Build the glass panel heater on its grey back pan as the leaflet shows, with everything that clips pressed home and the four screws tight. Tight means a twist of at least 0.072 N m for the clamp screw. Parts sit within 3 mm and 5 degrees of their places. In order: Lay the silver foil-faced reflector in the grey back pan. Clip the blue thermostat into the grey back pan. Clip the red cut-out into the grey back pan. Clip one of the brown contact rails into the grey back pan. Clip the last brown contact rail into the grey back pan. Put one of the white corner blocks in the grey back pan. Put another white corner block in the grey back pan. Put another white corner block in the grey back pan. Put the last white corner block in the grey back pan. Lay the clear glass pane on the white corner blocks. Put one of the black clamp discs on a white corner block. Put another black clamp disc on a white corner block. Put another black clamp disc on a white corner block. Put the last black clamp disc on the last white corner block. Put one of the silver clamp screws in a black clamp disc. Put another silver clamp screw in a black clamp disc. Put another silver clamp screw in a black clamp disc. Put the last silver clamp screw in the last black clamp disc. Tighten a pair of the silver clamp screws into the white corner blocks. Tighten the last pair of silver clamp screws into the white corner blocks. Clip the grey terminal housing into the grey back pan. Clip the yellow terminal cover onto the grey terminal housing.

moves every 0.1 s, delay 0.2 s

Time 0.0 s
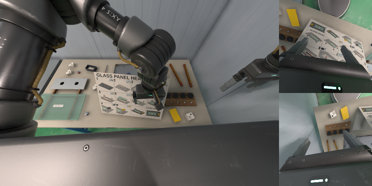C560 R603588303500600500400500495110e617474258 L510613300500600500400500495110e459516320

hold
B500500503
B500500510
B500500520
L499500500 B500500530
R498500501 B500500539
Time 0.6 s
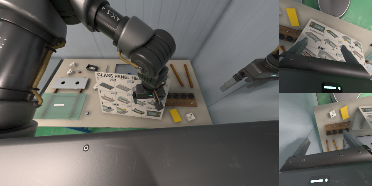C560 R603588303500600500400500495110e617474258 L510613300500600500400500495110e459516321

B500500549
R498499501 L498500500 B500500557
B500500565
B500500571
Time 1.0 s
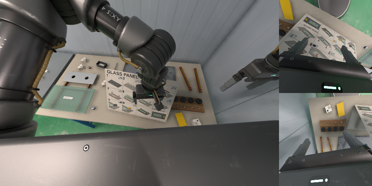C560 R603588303500600500400500495110e617474258 L510613300500600500400500495110e459516320

B500500576
R499500500 B500500579
R499500500 B500500583
B500500585
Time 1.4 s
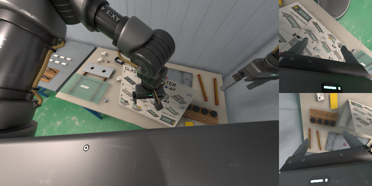C560 R603588303500600500400500495110e617474258 L510613300500600500400500495110e459516320

B500500585
B500500585
B500500581
B500500580
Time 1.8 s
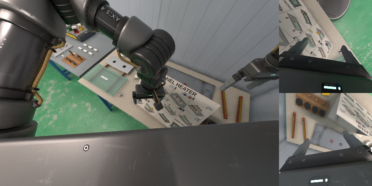C560 R603588303500600500400500495110e617474258 L510613300500600500400500495110e459516320

B500500575
B500500570
B500500562
B500500554
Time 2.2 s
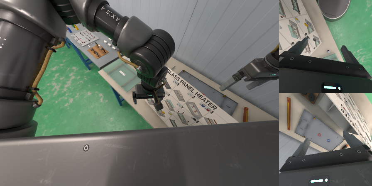C560 R603588303500600500400500495110e617474258 L510613300500600500400500495110e459516320

R501500499 B500500546
B500500537
R501500499 L501500500 B500500527
R501500499 B500500517
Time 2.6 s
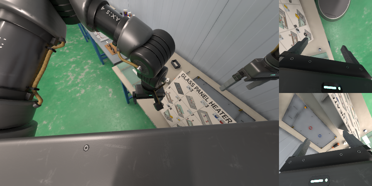C560 R603588303500600500400500495110e617474258 L510613300500600500400500495110e459516320

R501500498 B501500507
L501500499 B509500502
B523500499
B539500499
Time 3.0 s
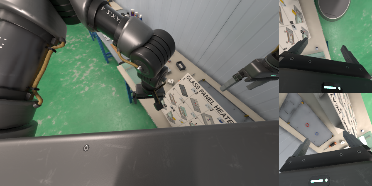C560 R603588303500600500400500495110e617474259 L510613300500600500400500495110e459516321

B551500499
B558500499
B558500499
B550500499
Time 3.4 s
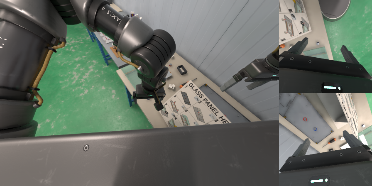C560 R603588303500600500400500495110e617474258 L510613300500600500400500495110e459516320

B539500500
B524500500
R500498495
hold
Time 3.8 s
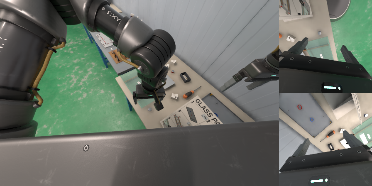C561 R603588303500600500400500495110e617474257 L510613300500600499400500495110e459516319

hold
hold
hold
hold
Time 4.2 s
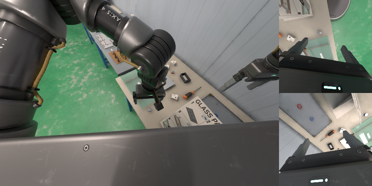C560 R603587303500600500400500495110e617474259 L510613300500600500400500495110e459516321

hold
R501499499
R502498497501499501500
R504498498502499501500
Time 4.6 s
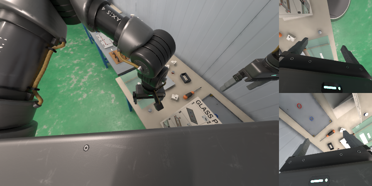C560 R604588303500600500400500495110e617474258 L510613300500600500400500495110e459516320

R506499499502498502500
R508499499502498502500
R509498497503497503500
R509498496504496504500e518511476
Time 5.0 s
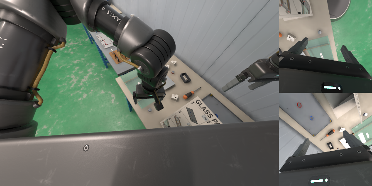C560 R606587302498600502400498493110e620475254 L510613300500600500400500495110e459516320

R510499495505496504500e521515474
R511500495505495505500e523518473
R510502495505493505500e523520472
R509504495506492506500e524524471
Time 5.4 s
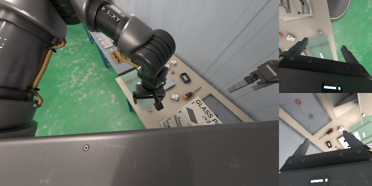C560 R610587301492599508401493487110e627480244 L510613300500600500400500495110e459516321

R507506495507491507500e525529471
R505508495507489507500e526533471
R502510495507488508500e526537475
R499512497508486508500e526542477
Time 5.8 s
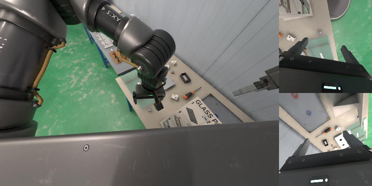C560 R612589299482597515404486474110e637491233 L510613300500600500400500495110e459516320

R496514500509484508500e525544481
R491516502510482508500e524548486
R487516504510480508500e524551492
R482516506511478508500e522551498
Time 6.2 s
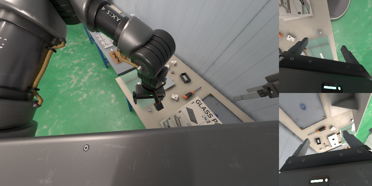C560 R611594298467592521414480453110e646508225 L510613300500600500400500495110e459516321

R479515508512476507500e519552505
R475515511513474507500e517551512
R473512513514473506500e513548519
R470510514515471505500e511546525
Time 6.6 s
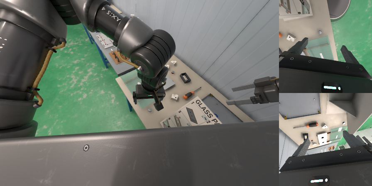C560 R604600302452585523435482426110e654528226 L510613300500600500400500495110e459516321

R468507515516470503500e509541530
R467505516516468502500e507535538
R468503515517468500500e503528540
R469500515517467499500e500520544
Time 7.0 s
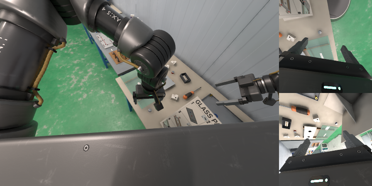C560 R592604307439578517470498405110e658544237 L510613300500600500400500495110e459516321

R471498514518467498500e498513544
R473498513517467497500e495508546
R477499511517467495500e493501545 Le500501500
R482499510517467492500e491493544
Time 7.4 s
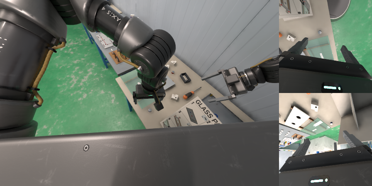C560 R581603313436577507513520403110e658550254 L510613300500600500400500495110e459516320

R488499510517467490500e489487543
R492499509516467489500e489480540
R498500508514470488500e488478534
R503498508514471487500e486473530
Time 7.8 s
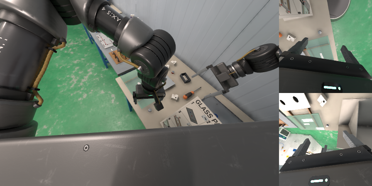C560 R576603317444583498555535424110e654546270 L510613300500600500400500495110e459516320

R508497508513473486500e485471526
R512496508511475486500e485467521
R515495508509476486500e486469518
R517493508508478486500e486468514
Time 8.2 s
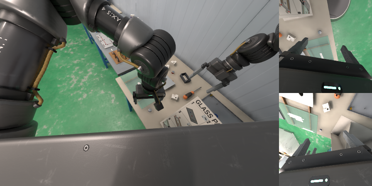C560 R578602320462592495583532455110e649535280 L510613300500600500400500495110e459516321

R519491507507480486500e487470510
R520490507507483486500e487470507
R519489506505485487500e488472505
R517489505504487489500e490475502
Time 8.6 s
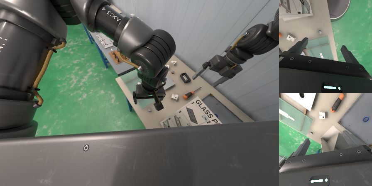C560 R586599323480598496597519483110e644523284 L510613300500600500400500495110e459516320

R516489504503489490500e491478500
R515490504503491492500e492482499
R513492503502492493500e493484499
R510493502501494495500
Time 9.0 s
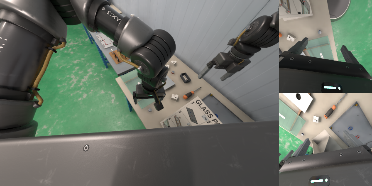C560 R592595324494600499600506499110e641515285 L510613300500600500400500495110e459516320

R507495501501496496500
hold
hold
hold
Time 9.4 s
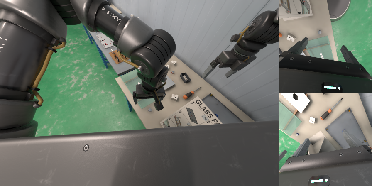C560 R595593325500600500600500505110e639512284 L510613300500600500400500495110e459516321

R499501501500501500500 L496499503500497500460
R497503503500502500500 L490497507500492500500
R492508508500504500500 L479495514500484500500
R487513513500507500500 L469493521500477500500
R481519521500511499500 L458491528500470500500
